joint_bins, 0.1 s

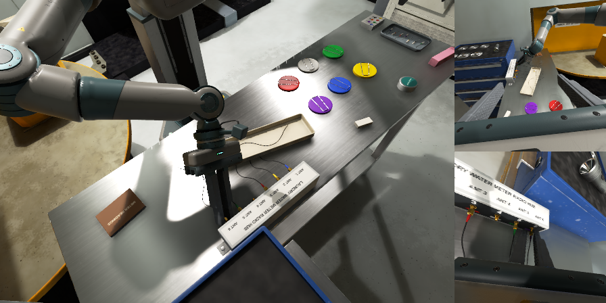R joints 93 48 -115 108 -144 79 70, 719 -393 31, 60 -42 -68, -7 -87 48, 15. L joints 59 32 -17 86 -70 96 -41, 646 164 292, -6 -92 -38, -100 4 5, 128. Torso joints 672. Camera 901 -471 600, -46 30 -84, 67 74 -10

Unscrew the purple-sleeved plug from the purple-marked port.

122 141 136 122 149 92 122 31 128 128 128 128 128 128 128 255 128
